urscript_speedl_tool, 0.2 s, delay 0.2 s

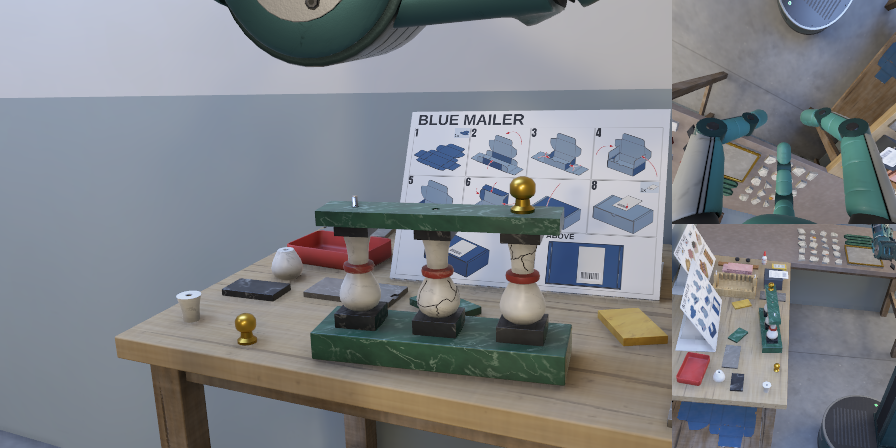R 203 125 223, 0 100 0, 48 0 88, 46, tips 0 -31 153, 27 16 152, -27 16 152. Base. Camera 428, -2 25 97, 100 6 0

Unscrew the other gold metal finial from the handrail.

speedl(in_tool([0.002, 0.006, 0.001, 0.00, 0.00, 0.00]), a=5)
rq_move(176)
set_thumb([0.000, 0.000, 0.000])
set_index([0.000, 0.000, 0.000])
set_middle([0.000, 0.000, 0.000])
set_base([0.010, 0.000, 0.50])
